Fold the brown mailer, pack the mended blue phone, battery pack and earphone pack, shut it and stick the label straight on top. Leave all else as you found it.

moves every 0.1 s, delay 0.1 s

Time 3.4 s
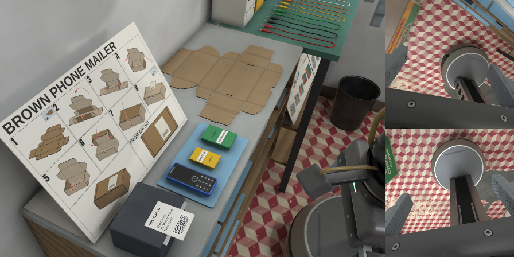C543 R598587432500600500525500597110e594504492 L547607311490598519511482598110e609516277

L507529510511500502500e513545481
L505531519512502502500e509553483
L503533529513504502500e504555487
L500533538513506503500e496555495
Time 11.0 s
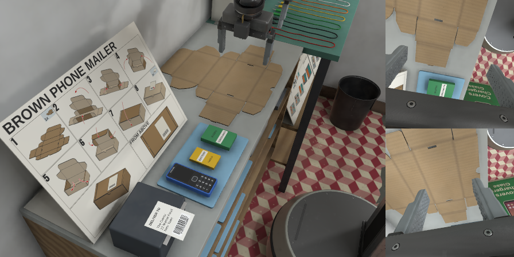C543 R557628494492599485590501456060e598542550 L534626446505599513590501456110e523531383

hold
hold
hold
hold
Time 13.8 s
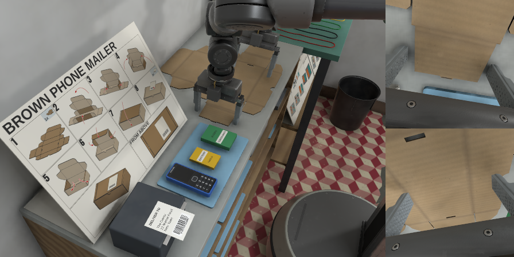C543 R548663483485594469590500456109e596572546 L519670436500600500589500455110e521561388

hold
hold
L502501499
L512501496500499500494
R500501500 L523500492
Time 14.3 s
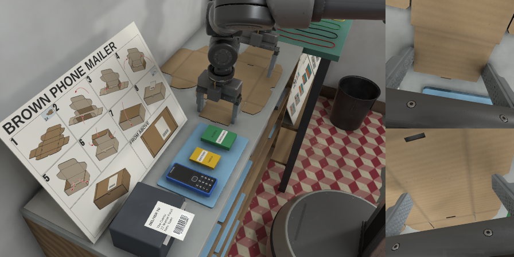C543 R548663483485594469590500456109e596572546 L519670436500600500589500455094e521561388

R500507500 L527500490
R501514500 L524500492
R501518500 L515500496
R500517500 L506500499500500500516
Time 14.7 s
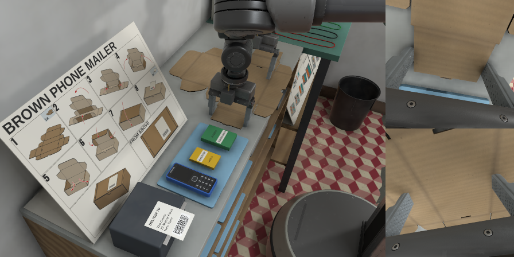C543 R548666483485594469590500456109e596574545 L529670433500600500590500456094e521562385

R500511500
hold
hold
L499499502501500500490
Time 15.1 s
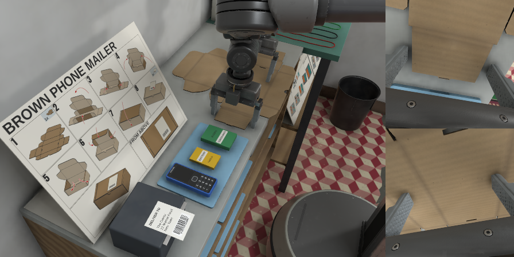C543 R548668483485594468590500456109e596575545 L531669432500600500590500456110e521562385

L510488507503500501500
L522478514506500503477e499485502
L533479521509500504500
L539486526511501506488
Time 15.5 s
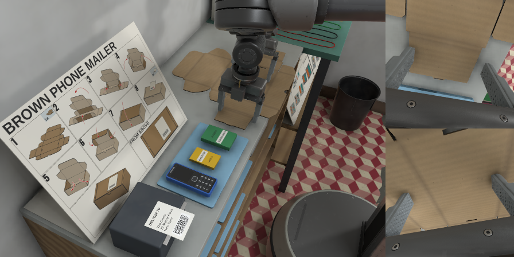C543 R548668483485594469590500456109e596575545 L535665435498600504590504456086e521560385

L542495528512502507500
L543500529513502508488
L543503529513502509500
L543503529513502509488e519519549
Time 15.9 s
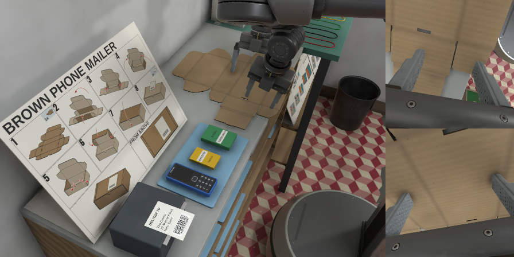C543 R548668483485594469590500456109e596575545 L552661445488597521588520457062e522562394

L542502529513502509500e525517557
L540502527512502509500
L527502518508502506500
L509501508
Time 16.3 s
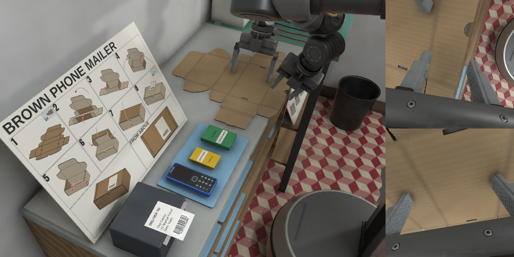C543 R548668483485594469590500456109e596575545 L570662457476589538583539460050e532570416

hold
hold
L498500500
L499500501500500500500
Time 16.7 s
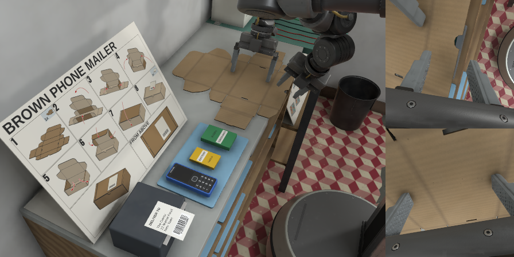C543 R548668483485594469590500456109e596575545 L573662459475588541581542460050e535571420

hold
hold
L494510502
L490518504
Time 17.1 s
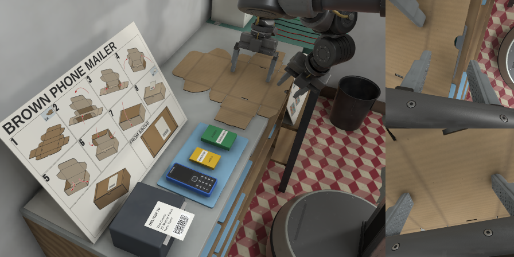C543 R548668483485594468590500456109e596575545 L573662459474588541581542460050e535571421

L489519505
L491515504
L493509503
L493504503
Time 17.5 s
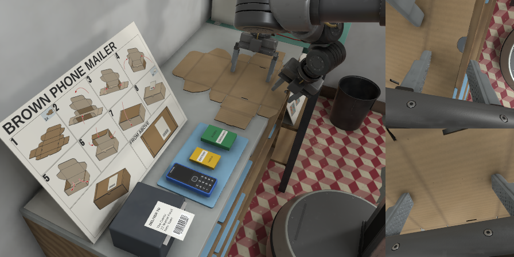C543 R548668483485594469590500456109e596575545 L570669460474588541581542460050e533577414

L494500503
L494500503
L495497502
L496494501
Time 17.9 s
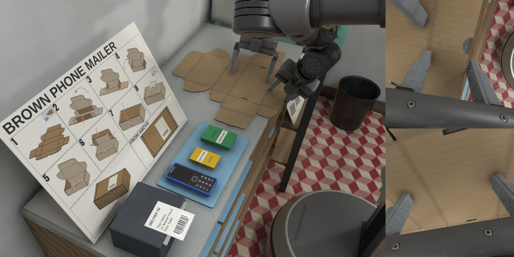C543 R548668483485594468590500456109e596575545 L568669461474588541581543460050e532578412

L496489502499500497500
L494486503498500495500e494481496
L491484504498500495500e493478495
L490486505498500495500
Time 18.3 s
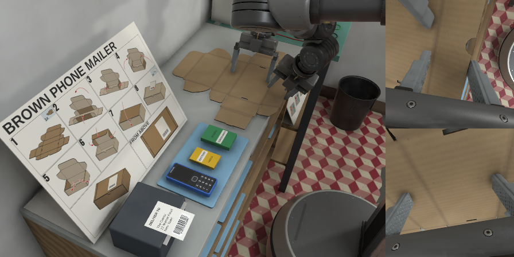C543 R548668483485594468590500456109e596575545 L567665462478589540583539459051e530573411

R500511500 L488487507498500495500
L485488508498500495500
L484490509498500495500
L482493509498499495489
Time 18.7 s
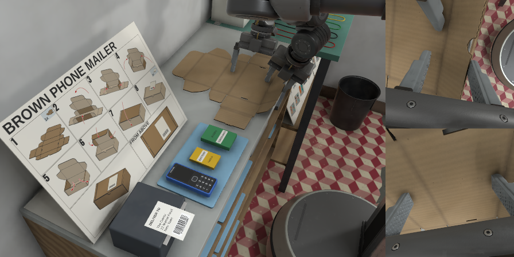C543 R548668483485594469590500456109e596576545 L564660463485592536585531458051e527566407

L485501505496499492500
L488507500495499489476
L492512497494499487500
L494515495494500487481
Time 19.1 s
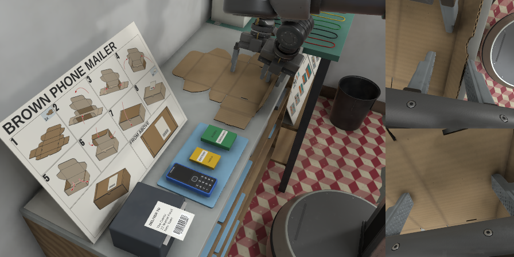C543 R548668483484594468590500456109e596576545 L560659464495595531588518457032e525564402

L497517494495500490500e499508493
L498518494496500493500
L499513497498501496500
R500509501500501499481 L498507499499501498486
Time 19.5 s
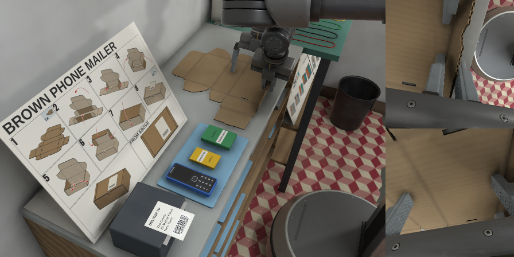C543 R548668483485594469590500456109e596575545 L559664462509597524590502457014e525567399

R498496505499506497500 L497503500500500499500
R495484509498512494468
R492480510497517492500
R492485508496518491473
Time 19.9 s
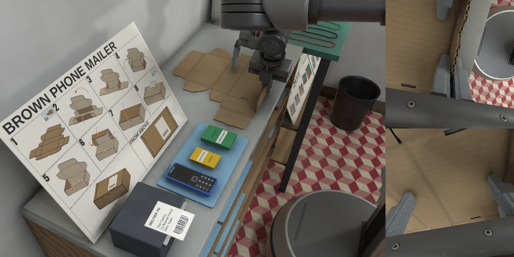C543 R547666485486594468586496449094e597574546 L558666462511597524590501456002e525568399

R493493507496518490500
R492497507496518490490
R492500507497517490500
R491500506497517490489
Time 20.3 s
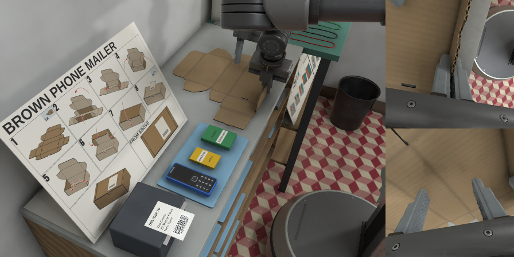C543 R544661488490594467569482430057e596573546 L559666462511597524590501456002e525568398

R492500505497517489500
R492500506497518489490
R492500507497518489500
R492500506498517490490
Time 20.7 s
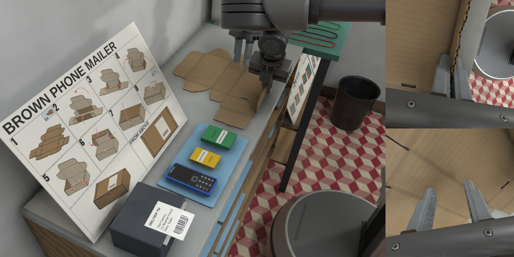C543 R541661490496593464546470416036e594574542 L559666462511597524590501456002e525568399

R492500506498517490500
R491500506498517489490
R492500506499517489500
R492501505499517489493
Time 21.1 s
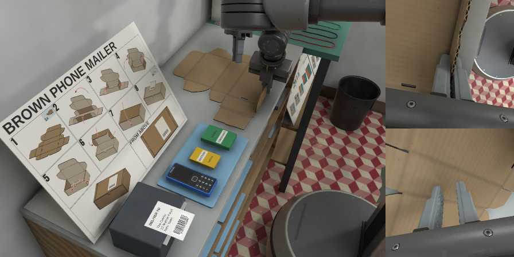C543 R537661493500592461519462410016e592575538 L559666462511597524590501456002e525568398

R493501505499518489500
R493502506500517489492
R493503505500517489500
R494504504500518489500
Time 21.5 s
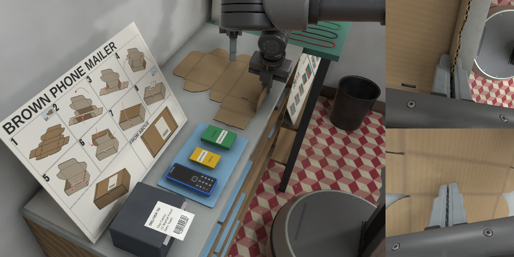C543 R534661495505591459490460409000e588575531 L559666462511597524590501456002e525568398

R497508502501518490500
R498511502502517491500
R500516501502513494500
R499517500501509497500
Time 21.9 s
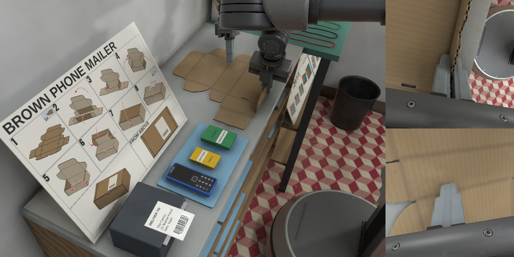C543 R533664497508591458463464414000e584577522 L559666462511597524590501456002e525568399

R500512500
R499505500
hold
hold
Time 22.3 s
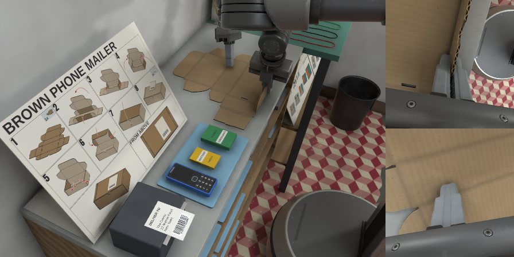C543 R533668497507591458455466418000e584580519 L559666462510597524590501456002e525568399

L499488501499500498500
L496474502
R499504501500500500500 L491466504499500497500
L487467507499500498500
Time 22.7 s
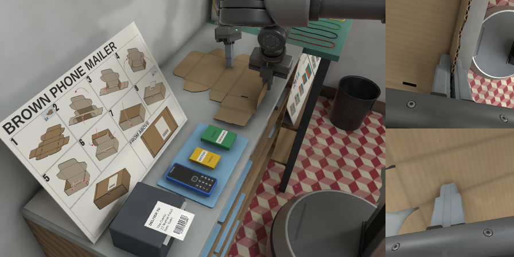C543 R533668497507591458455466418000e584580519 L558661462512597523590499456002e524564398

L481469510499500498500e498474501
R500504500 L477471512e500474501
L472476516500499500500e501479503
L468481518500498500500e503484506
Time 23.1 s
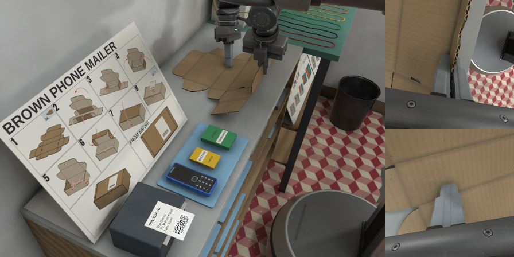C543 R532668497507591459454466418000e584580519 L553648464517596521589494455002e523554397

L465488519500498500500
L465493519500498500500
L464497519500498500500
R501501499 L466503518500498500500
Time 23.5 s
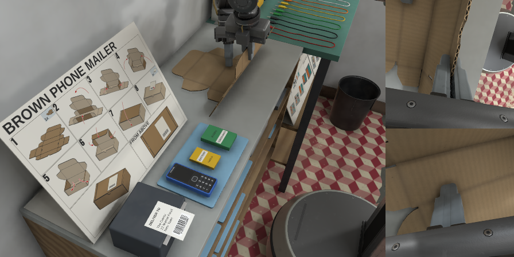C543 R532668497507591459455466418000e584580519 L541641470519596520589492455002e524549400

R500485504e503486517 L477507512
R499466511 L487508506500498501500
R496455522498500500500 L489511506499498498500
R495457529497501501500e503469522 L483514508497499494500
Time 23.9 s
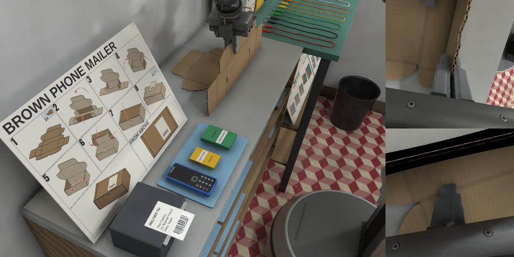C543 R532662499507591459455466418000e585575525 L531640475520596519589491455002e525549405

R498463536499504500500e508469527 L479517510496499492500
R504467540501508499500e515471537 L478521510495499492500
R511470541503512498500e523476543 L480525509495498492500
R516473541504515497500e527476543 L484525507495499493500
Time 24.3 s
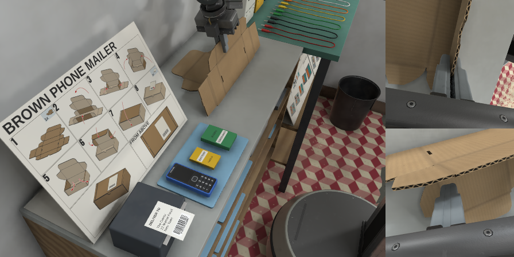C543 R532646512504590458450465421000e588563536 L523642479529594515587480456002e530552416

R518474541504517497500 L491515505
R518475539504517497510 L498504502
R514483526503516497507e522488524 L509498496501499505500
R509493512502514496500 L518492491503499508500
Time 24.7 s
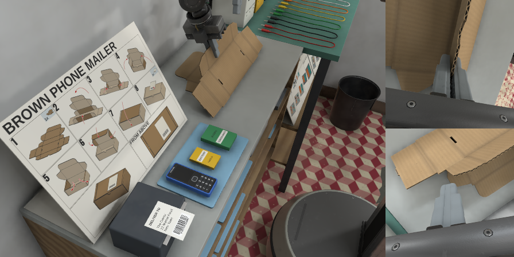C543 R539635529498593462432471432000e600554553 L519648481536593512586472457002e538560428

R505499505501515496506 L524485487504500510500e468491445
R505500502501516495500 L529483484505501511500
R506501502501518495507e508500509 L535485482505501510500
R507502502501519495500 L541493481504501507500
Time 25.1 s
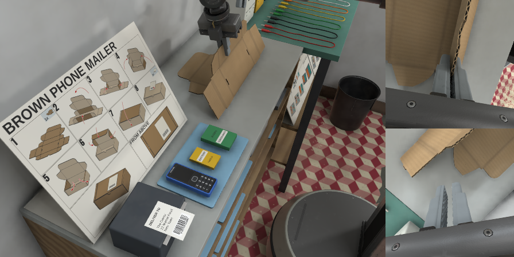C543 R542633533496594465417477448008e605554558 L528643476523596517589486457002e527556408

R507502501501520495505 L542503480502500503500
R506503500501520495500 L542515480501500501500
R505505500500520495505 L539527482500501500500
R505508500500520495500 L535539483500501501500
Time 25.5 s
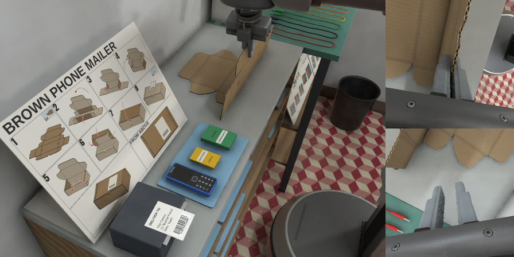C543 R545633533493595468405484473017e609555561 L544640469515597521590496457002e523556397

R504510500500519496508 L527548487501500502500e503533499
R505512498499519496500 L520545491
R509513495499520496510 L516540492500500501500
R512514492499520497500 L512535494501501502500
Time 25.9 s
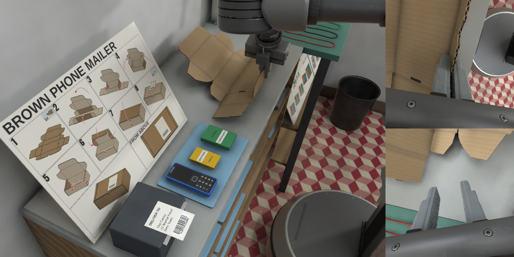C543 R547637533490595470401490500030e613559565 L556655463513597523590498456002e523567395

R512516491499520497510 L508527496501500503500
R511518492499520497500 L504515498503500506500
R511519493498520497510 L502506498505500510500
R511519493498520497500 L503505498505500512500
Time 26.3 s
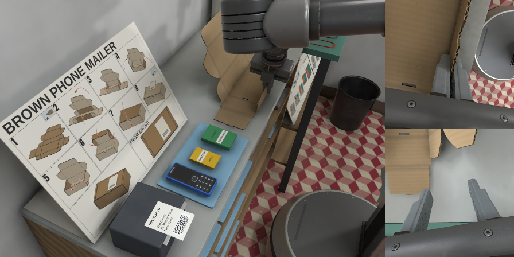C543 R552644529486595473404495529050e617566567 L559665462507596526590505456003e525576395

R510516493498517497500 L503504498505500511500
R505510495499510498500
hold
L501504499
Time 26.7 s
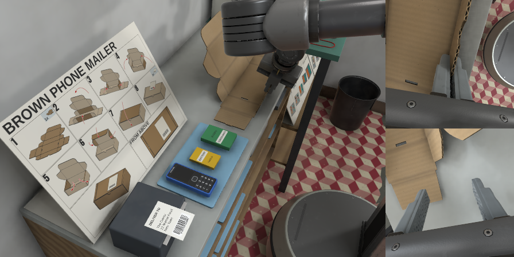C543 R556650527484595474413499550060e621571568 L560665461492594533588522457002e526578395

R500500500500500500500
hold
hold
R499514492498502504500
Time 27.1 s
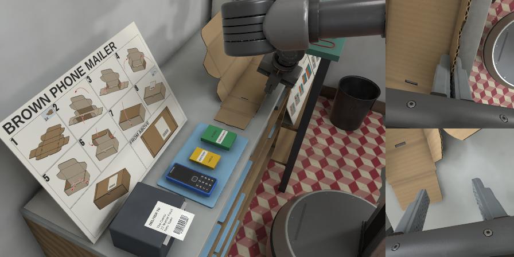C543 R556650527484595474414499550060e621571568 L560665461492594533588522457002e526578395

R497532480495504508500 L501504499499500499500
R495539467492504512500
R491531459490503515500e519537497
R498517462490501513500e519526500
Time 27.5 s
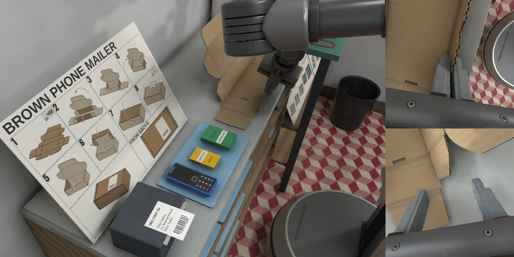C543 R554661517471590468416493554060e625581568 L560665461492594533588522457002e526578395

R510506473493500508500e519516503
R518501482495499505500
R522501484494499504500
R520502483497498502500
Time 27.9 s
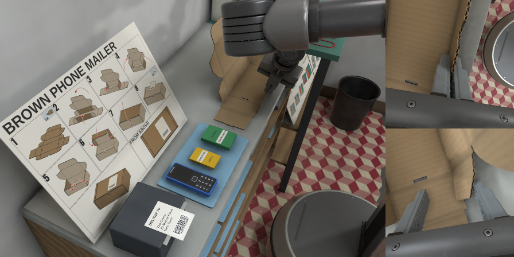C543 R558664507461583460418488555060e633589569 L560665461492594533588522457002e526578395

R515502480501497501500
R505501477506496499500
R498502476509497497500
R489501480512497495500
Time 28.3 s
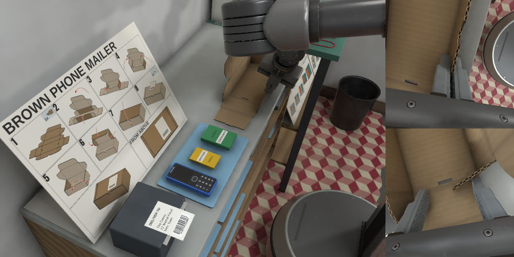C543 R563664499462584461416486552060e634591568 L560665461492594533588522457002e526578395

R483501483514497494500
R479503489515497493500
R477504495515498492500
R482503499511500493500
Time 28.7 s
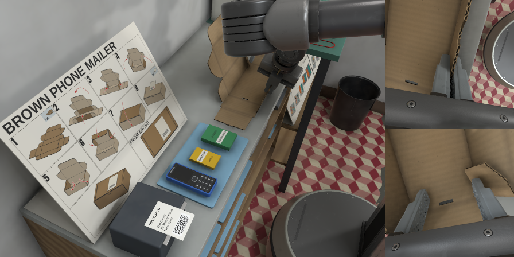C543 R557665493471593477413484546060e616589559 L560665461492594533588522457002e526578395

R491501501506500497477
R504498503500500499500
R516494506496499500460
R524494512493499499460
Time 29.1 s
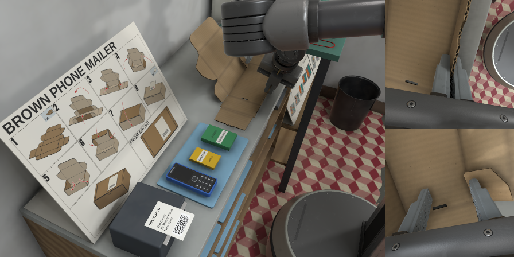C543 R555665493475595482412485545045e608586553 L560665461492594533588522458002e526578396

R526496519492499499461e534497529
R528498525492499499500e540496531
R531499528492499499500e545496530
R536500525493499498500
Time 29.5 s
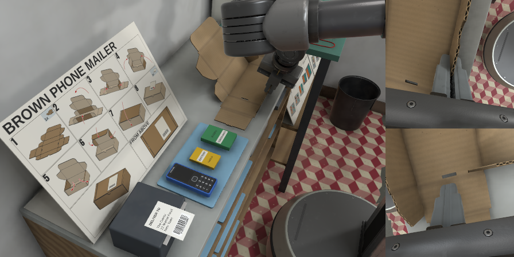C543 R566664502476593472411491545000e620585563 L560665461492594533588522457002e526578395

R540501518494498497500
R542502504495498497500
R540502491497499496500
R524501476
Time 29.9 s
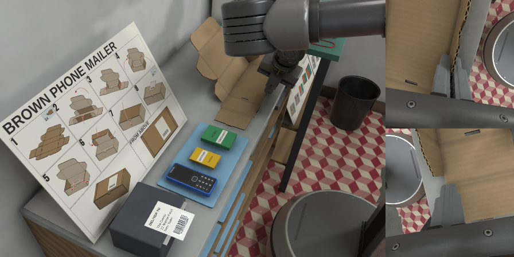C543 R582664507480591465410498544000e637585572 L560665461492594533588522457002e526578395

R501501466
R480501475
R470500496
R466500507500500499500
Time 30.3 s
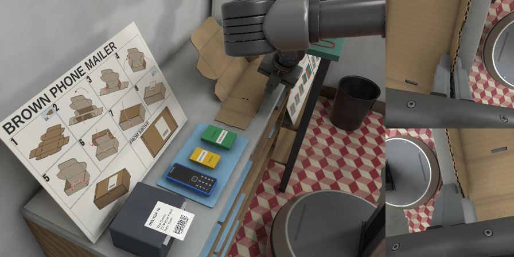C543 R582664497482592464410499544000e633588569 L560665461492594533588522458002e526578395

R466500503502500499500e471492488
R469500491506500497500e459493479
R474500480510500496500e451493470
R486500473511500495500
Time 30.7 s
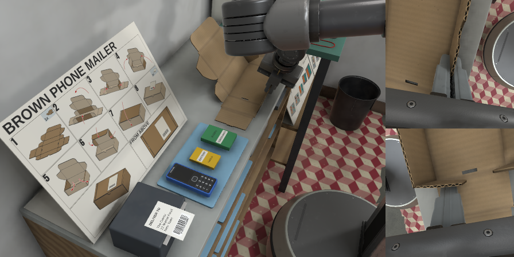C543 R569664496485594469410500544000e621586564 L560665461492594533588522458002e526578395

R496499471511500495500
R503499479508500496500
hold
R498501512502500499500
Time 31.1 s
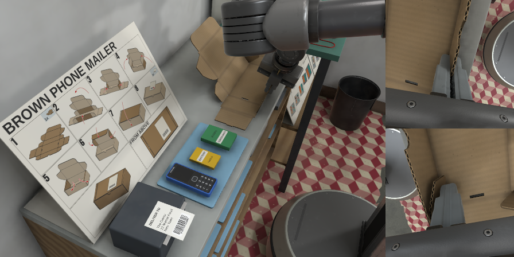C543 R567664487491598481410500544000e605584551 L560665461492594533588522457002e526578396

R493501532501500499516
R495501544503500498500
R502500544505500497539e509481516
R507500538507500497500e505478513
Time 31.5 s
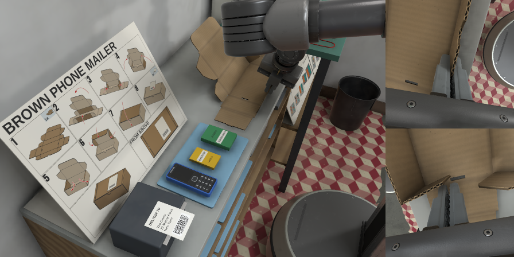C543 R566664499493598484410500544010e607582555 L560665461492594533588522457002e526578395

R509499530506500497540e504485509
R509500523505500497531e504493506
R507501519505500498540e501490504
R506501517505500498500e500490503
